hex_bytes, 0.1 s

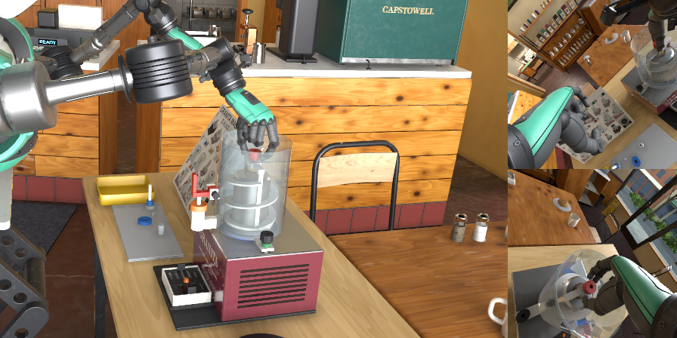R 39 447 1281, 0 100 1, 88 1 -48, 33, tips 15 23 124, 24 71 125, 6 71 126, -10 41 63, -22 40 56. L -128 369 1522, 0 100 0, -99 0 -14, 29, tips 16 -16 107, 16 -78 108, 6 -44 74, -10 -40 66, -22 -39 60. Base. Camera 790, 3 36 93, 100 -8 0

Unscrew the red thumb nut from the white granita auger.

7F48028007F8804A95A888008008008008008008007E97F48047EF8157FF7F4818800800800800800800B15800800800800800800800800800800800800800800800800800800
